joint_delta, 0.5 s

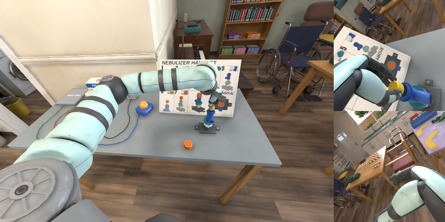R joints -49 91 90 144 -148 93 -42, 385 -386 410, 93 27 -23, 21 -94 -28, 81, tips 13 -10 103, 18 89 104, 3 90 105. L joints 83 50 -63 95 83 -83 75, 591 101 162, 1 0 -100, -97 26 -1, 16, tips 13 -24 104, 18 -53 105, 3 -53 105. Torso joints 242. Base. Head 30 36. Camera 134 43 533, 61 40 -68, 50 -86 -6

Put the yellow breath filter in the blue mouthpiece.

L482498497505471517502485t502483494i499512496m500506498 B500500500
